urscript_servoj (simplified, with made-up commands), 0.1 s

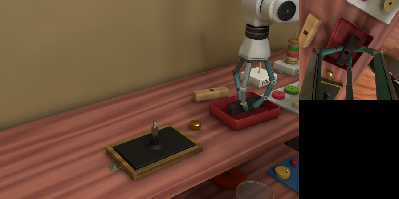R joints 103 61 -93 134 96 -91 -97, 457 -220 44, 0 -1 -100, -98 17 0, 32, tips 0 -28 199, 16 12 197, -16 12 198. Torso joints 295. Camera -106 564 526, 71 -54 -45, -61 -79 0
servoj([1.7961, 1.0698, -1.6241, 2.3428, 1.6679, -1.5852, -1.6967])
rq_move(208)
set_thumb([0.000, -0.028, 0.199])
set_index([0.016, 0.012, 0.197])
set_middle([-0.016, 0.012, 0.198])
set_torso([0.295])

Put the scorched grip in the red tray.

servoj([1.7643, 1.0728, -1.6385, 2.3488, 1.6256, -1.5606, -1.6942])
rq_move(230)
set_thumb([0.000, -0.011, 0.195])
set_index([0.010, 0.001, 0.194])
set_middle([-0.010, 0.002, 0.195])
